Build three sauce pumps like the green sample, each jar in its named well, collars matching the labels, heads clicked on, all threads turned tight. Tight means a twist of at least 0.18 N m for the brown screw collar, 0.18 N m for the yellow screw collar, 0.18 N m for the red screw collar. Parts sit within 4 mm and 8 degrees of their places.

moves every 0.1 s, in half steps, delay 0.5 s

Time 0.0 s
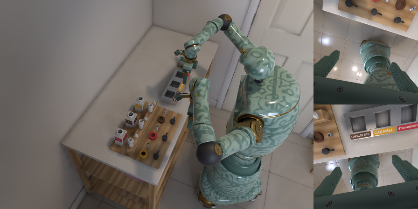C551 R550768526500600500533500594110e600707578 L547748436500600499534501594110e551704364

hold
R502494499 L502494499
R502480499e505484496 L504480499e510476499
R504462499501500502500e509468495 L504464499501500502500e516456497
R504448499e512454492 L504448499e518442499
R504442499e512450490 L504442499e519438501
R500446500e509450489 L500446500e517442501
R500452500e509454489 L500452500e515448500
R500460500e508458491 L500460500e511454501
R500460500e506460492 L500460500e511452501
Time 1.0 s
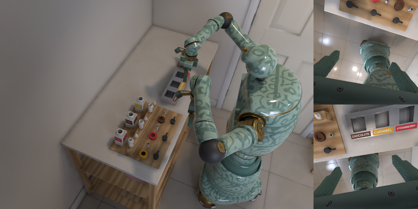C551 R551763526500600500533500594110e601704577 L548743435499600499534501594110e552699364

R500460500e506458492 L500458500e511450501
R500464500e506458492 L500464500e509452502
R500478500e503472495 L498478501e507466502
R500494500499500498500 L498494501e502486501
L498500501499500498500e501496502
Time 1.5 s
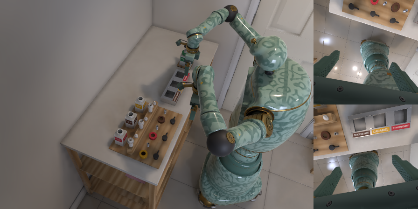C551 R551750526500600500533500594110e604691575 L548730435499600499534501594110e557685364

R498498501
hold
hold
B501502501
B503508502
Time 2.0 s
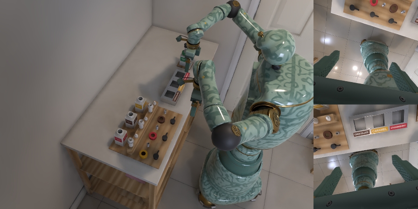C551 R551744526501600500533500594110e605684573 L547725435499600499534501594110e558675364

B507517505
B511527509
B515537512
B518545514
B520552516
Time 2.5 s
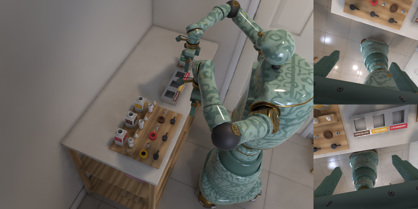C551 R550744526501600500533500594110e604684573 L547724435500600499534501594110e558675364

B522558518
B524562520
B525565521
B526566521
B526566521
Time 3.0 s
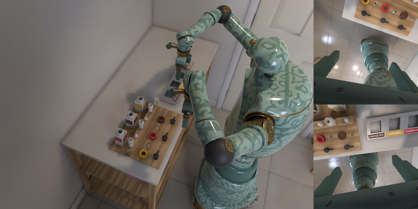C551 R535744508501600500529500596110e590684559 L536724417500600499530501595110e551675349

B525564520
B523561519
B521555517
B519549516
B516540513
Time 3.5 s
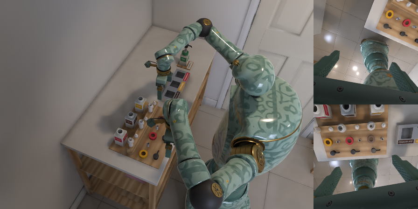C551 R509744472501600500522500597110e561684528 L516725382500600499523501597110e537675316

B513532510
B509523507
B505513504
hold
hold
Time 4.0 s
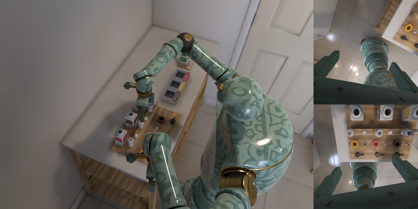C551 R488744439501600500516500599110e535684497 L501725349500600499517501599110e526675284

hold
hold
hold
hold
hold
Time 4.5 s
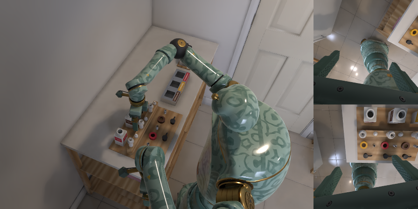C551 R483744430501600500514500599110e527684486 L498724340500600499515501599110e522675273

E499500
E485499
E457497
E422495
E391494
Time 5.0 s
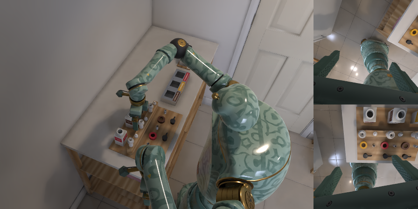C551 R483744430501600500514500599110e527684486 L498724340500600499515501599110e522675273

E372493
E370492
E384493
E413495
hold
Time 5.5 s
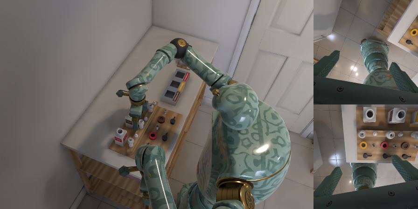C551 R483744430501600500514500599110e527684486 L498724340500600499515501599110e522675273

hold
hold
hold
hold
hold
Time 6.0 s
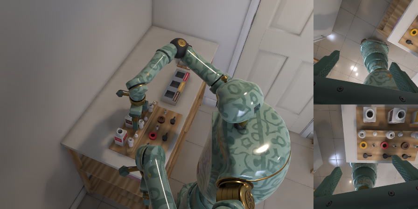C551 R483744430501600500514500599110e527684486 L498724340500600499515501599110e522675273

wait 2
R501500496497500500500
R503502490494502498500
R504504481490504497500
R503506472485504497500e496508499
R506508462480506497500e498510503
R506506452474510495500e498512503
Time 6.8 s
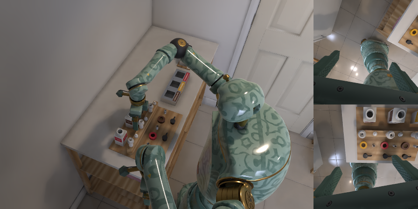C551 R483744430501600500514500599110e527684486 L498724340500600499515501599110e522675273

R507504443468512493500e496518505
R506500435463514490500e495524506
R506494428458518489500e496528509
R505486422453524486500e494534508
R503478418449528482500e494534508
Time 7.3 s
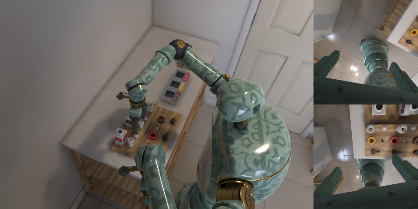C551 R484746423503599487518512598110e526686487 L498724340500600499515501599110e522675273

R497468416445534477500e496538509
R489456417440538473500e497540510
R481444421438544466500e497546510
R470434433435550460500e500546513
R455426447432554454500e500546510
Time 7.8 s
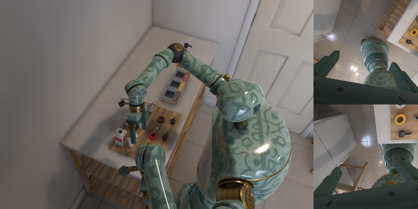C551 R485744405507588452537542583110e525692488 L498724340500600499515501599110e522675273

R439424465429558448500e503550512
R422428487430562441500e503556510
R406438513428566432500e508558513
R393454538429568428500e509558512
R386480560431568422500e510558510
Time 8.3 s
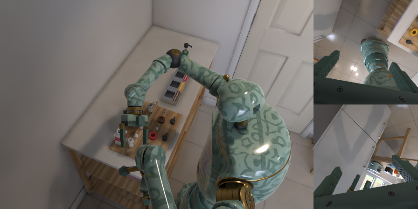C551 R480731385501549413575557533110e524702490 L498724340500600499515501599110e522675273

R383502580429570418500e511558506
R388516591425570413500e509554502
R399522590424566411500e502548491
R415524574421560409500e493542480
R437520555419552411500e485536469
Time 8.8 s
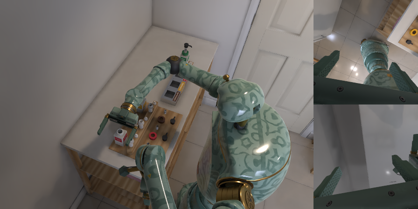C551 R457716386461503408592502461110e525714492 L498724340500600499515501599110e522675273

R457526538419546411500e482530464
R479534519422538410500e481526461
R501540498423532409500e481524459
R521542481429524408500e481524459
R542538466435518410500e482522457
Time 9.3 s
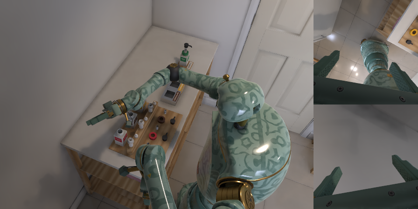C551 R432720407417503445527416453110e526726491 L498724340500600499515501599110e522675273

R558538458439512408500e484520458
R570540460446514405500e486514462
R567550473459520405500e487504470
R552562496474530411500e489490482
R535572521489542420500
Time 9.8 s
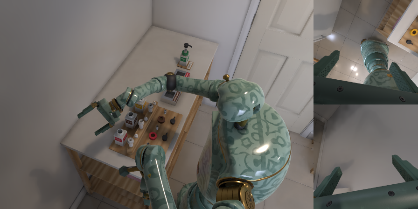C551 R430730408421541456446418519110e521733481 L498725340500600499515501599110e522675273

R522574541502550430500
R515570553508556439500
R512564561512558447500
R511558566513560452500
R510548567515560459500
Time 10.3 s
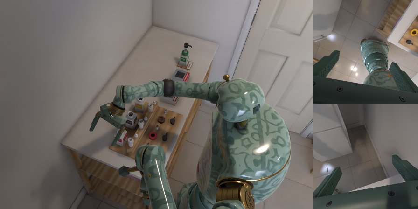C551 R445743402458573446417493555110e518736473 L498724340500600499515501599110e522675273

R511540566515558463500
R511532563514554471500
R512528561513550475500
R512522558514548478500
R510516554514544481500
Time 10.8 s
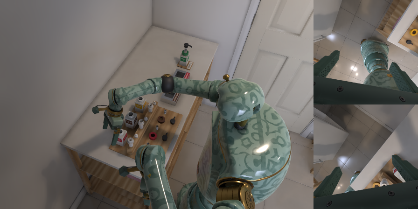C551 R449761417478592469459520589110e517730475 L498724340500600499515501599110e522675273

R510512547513538485500
R509510542511532488500
R508508536509528492500
R506506529508524493500
R505502521506518495500
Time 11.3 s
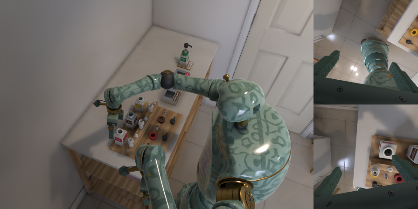C551 R451768433491599488509513599110e517725477 L498724340500600499515501599110e522675273

R504500515505510496500
R502500507502506497500
hold
R501500498500500500500
hold
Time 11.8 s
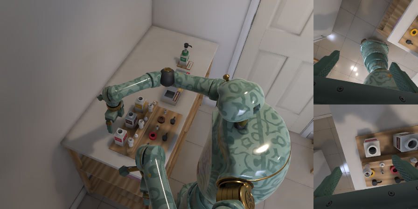C551 R453771442499600498535502594110e517722478 L498724340500600499515501599110e522675273

R502500501
hold
R502500501500500500461
R503514502
R508534506
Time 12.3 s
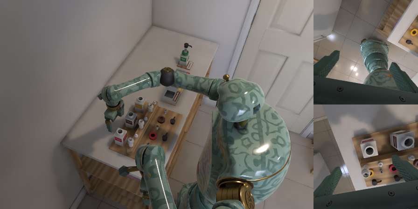C551 R454771443500600500539500592110e517721478 L498724340500600499515501599110e522675273

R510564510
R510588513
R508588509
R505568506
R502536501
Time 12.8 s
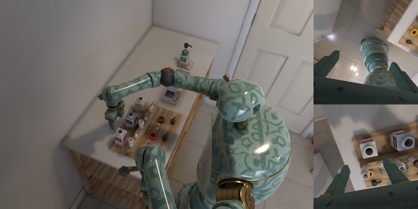C551 R454773444500600500539500592071e517722478 L498724340500600499515501599110e522675273

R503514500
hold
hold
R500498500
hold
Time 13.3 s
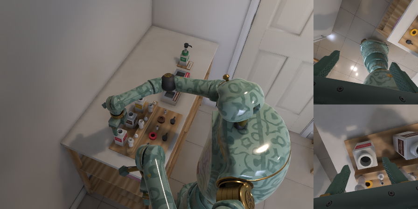C551 R456792446501600500539500592071e520732479 L498724340500600499515501599110e522675273

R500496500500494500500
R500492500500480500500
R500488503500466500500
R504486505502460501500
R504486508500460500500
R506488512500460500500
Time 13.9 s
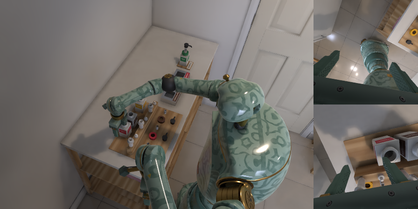C551 R456793446500600500539500592071e520733479 L498724340500600499515501599110e522675273

R507490515500462500500
R507492518500462500500
R507492520500460500500
R508494523500460500500
R509496524500460500500
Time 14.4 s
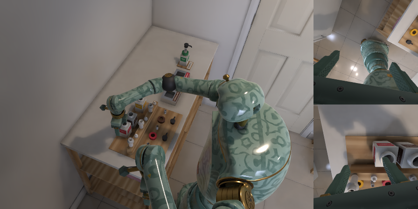C551 R456790447500600500508500600071e520733481 L498724340500600499515501599110e522675273

R509498524500460500500
R508500523500462500500
R507502520500462500500
R509504519500460500500
R508506516500460500500
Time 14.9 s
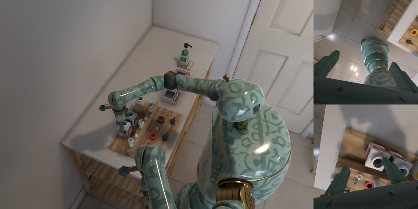C551 R458788452500600500476500597071e522733484 L498724340500600499515501599110e522675273

R506508512500460500500
R502510507502462501500
R502512504502462501500
R502512501500460500500
R500510500500460500500
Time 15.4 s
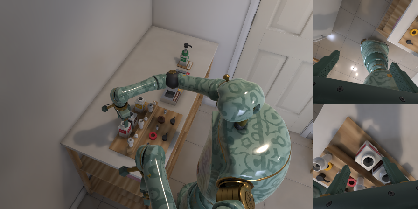C551 R460789458500600500444500583071e525734487 L498724340500600499515501599110e522675273

R500506500500460500500
R500504500500466500500
R500502500500480500500
hold
hold
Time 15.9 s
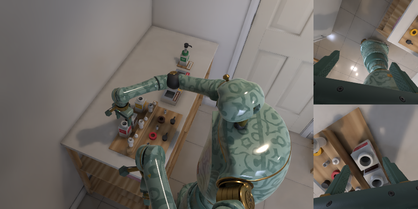C551 R461792459500600500418500557071e527737488 L498724340500600499515501599110e522675273

hold
hold
hold
R503498500
hold
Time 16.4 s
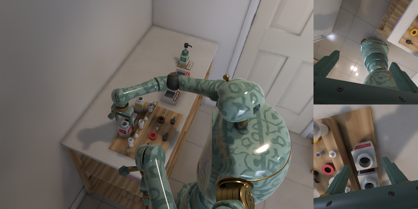C551 R460793459500600500407500537071e527738487 L498724340500600499515501599110e522675273

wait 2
R501530498
R503558500
R504566498
R500550500
R500528500
hold
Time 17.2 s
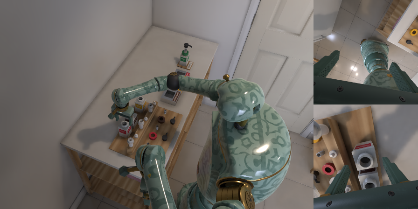C551 R460793459500600500407500537071e527738487 L498724340500600499515501599110e522675273

hold
hold
R500498500499500502479
hold
hold
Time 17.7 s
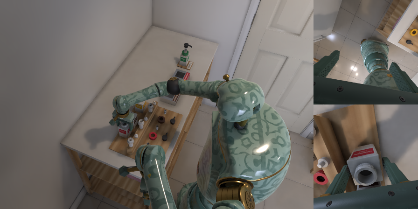C551 R461806459500600500407500537071e528744484 L498724340500600499515501599110e522675273

hold
R503484500500500500494
R503456500
R500424500
R500402500
R503388500
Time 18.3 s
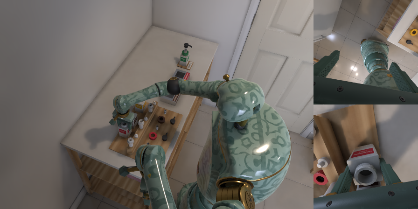C551 R461805459500600500407500537055e528744485 L498724340500600499515501599110e522675273

R503386500
R510392513
R525410536
R544438562
R559472581
